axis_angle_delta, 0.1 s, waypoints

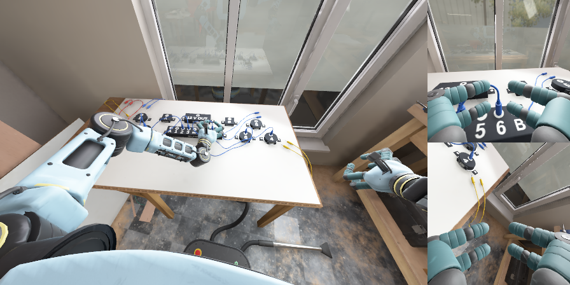R 460 -393 183, 78 0 -62, 49 -62 61, 26, tips 19 -21 109, 19 21 109, -19 21 109, -19 -21 109. L 646 131 97, 100 -2 -6, -2 -100 0, 23, tips 19 20 109, 19 -19 109, -19 -19 109, -19 20 109. Base. Head 12 50. Camera 128 14 588, 62 13 -77, 21 -98 0

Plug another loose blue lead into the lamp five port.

right position: 0.1 0.0 -0.1; rotation: -0.96 -0.10 0.25 0.4; thumb: 0.0 0.0 0.0; index: 0.0 0.0 0.0; middle: 0.0 0.0 0.0; ring: 0.0 -0.1 0.0
left position: -3.6 0.1 1.0; rotation: 0.25 -0.85 0.46 0.1; gripper: 2.5; thumb: 0.0 0.1 0.0; index: 0.0 -0.1 0.0; middle: 0.0 -0.1 0.0; ring: 0.0 0.2 0.0
